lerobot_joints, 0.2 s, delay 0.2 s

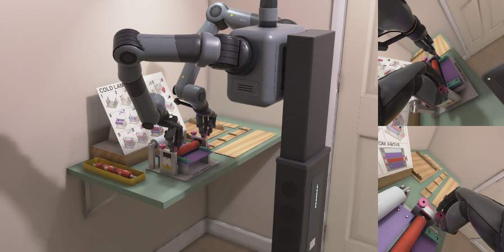R joints 105 22 -131 100 -84 70 -6, 388 -121 124, 0 -1 -100, 8 -100 1, 15, tips 14 31 123, 25 63 124, 6 63 124, -13 40 60. L joints 85 64 -131 116 -15 6 76, 388 88 123, 0 0 -100, -9 100 0, 16, tips 18 -30 123, 25 -63 125, 6 -62 124, -13 -40 59. Torso joints 758. Base. Camera -739 1519 799, 56 -77 -31, -81 -59 0
{"right_j1.pos": 104.8, "right_j2.pos": 22.5, "right_j3.pos": -130.6, "right_j4.pos": 100.3, "right_j5.pos": -84.0, "right_j6.pos": 69.5, "right_j7.pos": -6.2, "right_grip.pos": 16, "right_thumb_x.pos": 14.5, "right_thumb_y.pos": 31.0, "right_thumb_z.pos": 122.7, "right_index_x.pos": 24.9, "right_index_y.pos": 62.5, "right_index_z.pos": 124.0, "right_middle_x.pos": 5.6, "right_middle_y.pos": 62.6, "right_middle_z.pos": 124.4, "right_ring_x.pos": -13.3, "right_ring_y.pos": 40.4, "right_ring_z.pos": 59.7, "left_j1.pos": 84.6, "left_j2.pos": 64.2, "left_j3.pos": -130.8, "left_j4.pos": 115.6, "left_j5.pos": -15.0, "left_j6.pos": 5.7, "left_j7.pos": 75.6, "left_grip.pos": 16, "left_thumb_x.pos": 18.1, "left_thumb_y.pos": -30.1, "left_thumb_z.pos": 123.2, "left_index_x.pos": 24.9, "left_index_y.pos": -62.8, "left_index_z.pos": 124.5, "left_middle_x.pos": 5.6, "left_middle_y.pos": -61.6, "left_middle_z.pos": 124.2, "left_ring_x.pos": -13.3, "left_ring_y.pos": -40.2, "left_ring_z.pos": 59.2, "t1.pos": 758.3, "forward.pos": 0.0, "left.pos": 0.0, "turn_left.pos": 0.0}

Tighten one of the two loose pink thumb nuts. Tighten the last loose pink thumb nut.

{"right_j1.pos": 95.2, "right_j2.pos": 31.1, "right_j3.pos": -127.4, "right_j4.pos": 87.8, "right_j5.pos": -60.6, "right_j6.pos": 74.4, "right_j7.pos": 12.5, "right_grip.pos": 1, "right_thumb_x.pos": 19.5, "right_thumb_y.pos": 44.6, "right_thumb_z.pos": 118.9, "right_index_x.pos": 25.0, "right_index_y.pos": 57.1, "right_index_z.pos": 122.3, "right_middle_x.pos": 5.6, "right_middle_y.pos": 54.7, "right_middle_z.pos": 121.6, "right_ring_x.pos": -13.3, "right_ring_y.pos": 41.4, "right_ring_z.pos": 57.7, "left_j1.pos": 87.8, "left_j2.pos": 49.4, "left_j3.pos": -127.7, "left_j4.pos": 95.2, "left_j5.pos": -27.9, "left_j6.pos": 44.7, "left_j7.pos": 56.1, "left_grip.pos": 1, "left_thumb_x.pos": 17.1, "left_thumb_y.pos": -43.1, "left_thumb_z.pos": 119.2, "left_index_x.pos": 23.9, "left_index_y.pos": -55.8, "left_index_z.pos": 122.5, "left_middle_x.pos": 5.6, "left_middle_y.pos": -56.6, "left_middle_z.pos": 122.2, "left_ring_x.pos": -13.2, "left_ring_y.pos": -41.2, "left_ring_z.pos": 57.3, "t1.pos": 760.1, "forward.pos": 0.0, "left.pos": 0.0, "turn_left.pos": 0.0}
